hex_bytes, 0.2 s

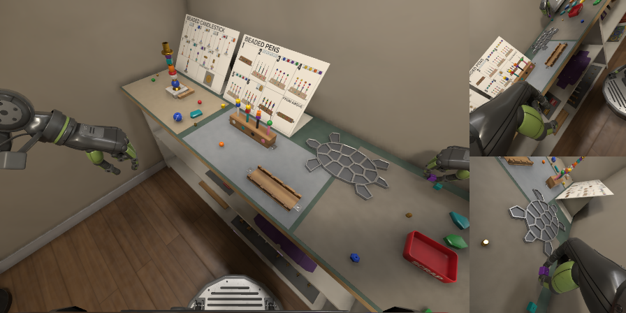R 610 486 327, 15 97 18, -77 0 64, 5, tips 15 32 125, 16 60 126, 6 44 67, -10 42 59, -22 40 54. L -279 387 285, 0 100 0, -94 0 -35, 14, tips 15 -27 124, 15 -67 126, 6 -44 74, -10 -40 66, -22 -39 60. Base. Head 0 50. Camera 567, 0 77 64, 100 0 0

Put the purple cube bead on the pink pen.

7FF805800800800800FFF8008008008008008008008008008008008008008008007FA801803800807800DD6800800800800800800800800800800800800800800800804804801800800
